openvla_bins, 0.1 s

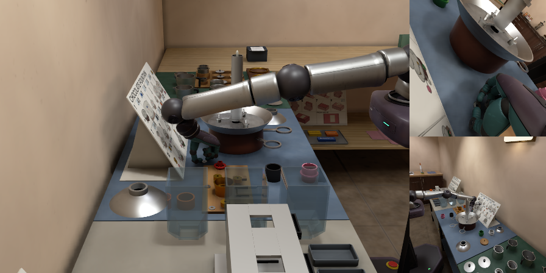R 0 86 1449, 1 92 39, 84 -22 50, 5, tips 17 32 106, 18 59 108, 6 44 68, -10 41 61, -22 40 55. Base. Camera 642, -1 -92 -39

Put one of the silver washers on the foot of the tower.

128 126 127 128 128 128 6 128 128 128 128 128 128 128 128 128 128 128 128 128 128 128 128 128 128
